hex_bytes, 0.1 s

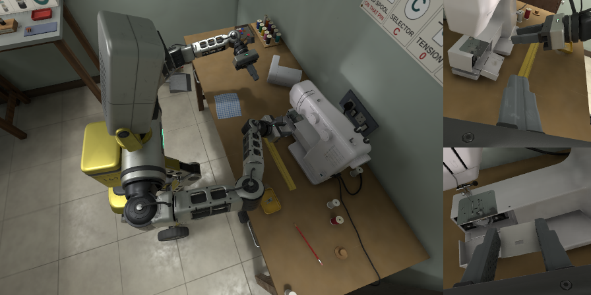R 295 804 503, 83 47 29, 33 0 -94, 41. L 164 720 726, 48 34 -81, -86 0 -51, 0. Base. Camera 923, 1 89 45, 100 -1 0

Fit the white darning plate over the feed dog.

81B7328588458007D8AF7800800800800800800FFF800800800
